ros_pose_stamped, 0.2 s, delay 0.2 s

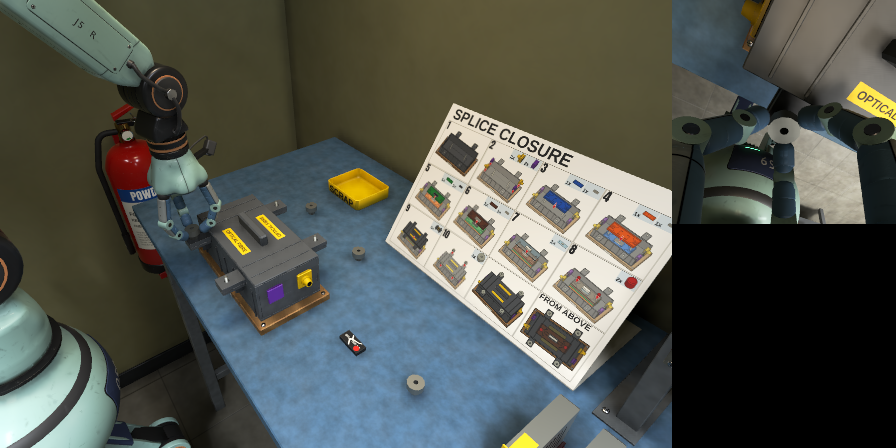R 268 66 113, 0 0 -100, 0 -100 0, 26, tips 0 -21 146, 18 10 146, -19 10 146. Base. Camera 121 -600 581, 46 66 -60, 81 -59 -2
pose: {position: {x: 0.2675, y: 0.0655, z: 0.1132}, orientation: {x: 1.000, y: -0.002, z: -0.001, w: 0.000}}
gripper: {position: 0.0264}
thumb: {thumb_x: 0.0000, thumb_y: -0.0214, thumb_z: 0.1460}
index: {index_x: 0.0182, index_y: 0.0103, index_z: 0.1457}
middle: {middle_x: -0.0185, middle_y: 0.0104, middle_z: 0.1463}
base: {forward: 0.0000, left: 0.0000, turn_left: 0.000}

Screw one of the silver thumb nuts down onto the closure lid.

pose: {position: {x: 0.2675, y: 0.0656, z: 0.1133}, orientation: {x: 0.895, y: 0.446, z: 0.000, w: -0.003}}
gripper: {position: 0.0290}
thumb: {thumb_x: 0.0000, thumb_y: -0.0215, thumb_z: 0.1460}
index: {index_x: 0.0193, index_y: 0.0111, index_z: 0.1457}
middle: {middle_x: -0.0190, middle_y: 0.0110, middle_z: 0.1462}
base: {forward: -0.0001, left: -0.0001, turn_left: 0.000}
